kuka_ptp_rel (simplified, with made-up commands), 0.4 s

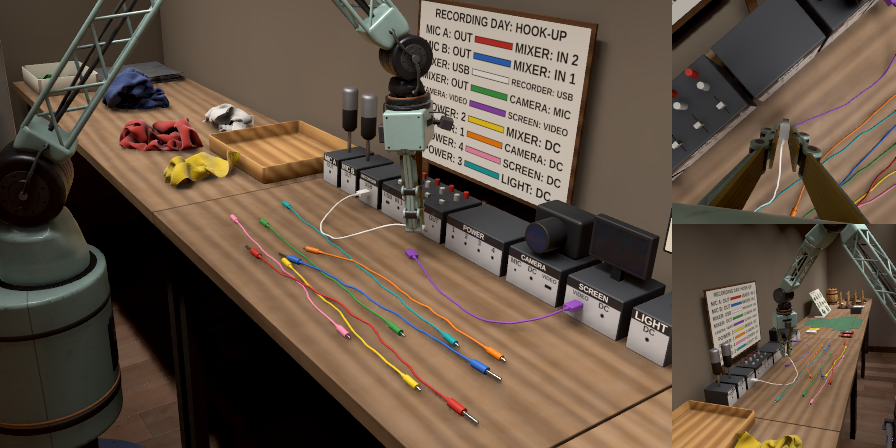R joints 9 31 108 -6 36 33, 764 -134 84, 8 -7 -99, -60 -80 1, 19. Torso joints 21. Base. Camera 106 -1404 686, 33 86 -40, 94 -35 1

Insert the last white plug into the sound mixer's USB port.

PTP_REL {A1 -4.88, A2 -1.40, A3 3.24, A4 1.12, A5 -2.37, A6 -11.88}
GRIP(9.3)
